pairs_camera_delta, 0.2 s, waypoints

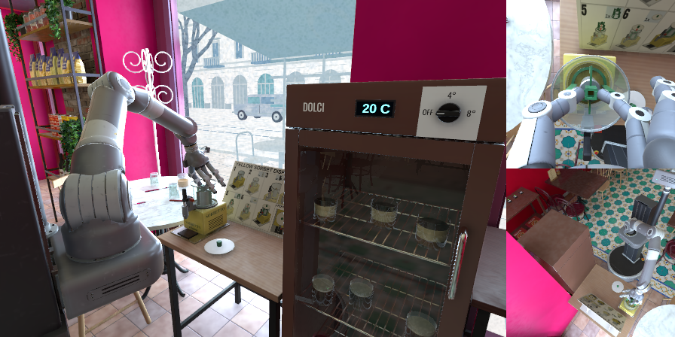R -238 73 1331, 19 88 43, 79 11 -60, 21, tips 0 -23 176, 30 104 172, 0 22 178, -30 104 172. Base. Camera 639, -1 -97 -26

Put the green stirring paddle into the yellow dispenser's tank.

position x=+3 y=-10 z=-7 rotation rx=+0.0 ry=+0.8 rz=+0.2 grip=+12 thumb thumb_x=+0 thumb_y=-7 thumb_z=+0 index index_x=+0 index_y=+10 index_z=-6 middle middle_x=+0 middle_y=+7 middle_z=+0 ring ring_x=+0 ring_y=+10 ring_z=-6
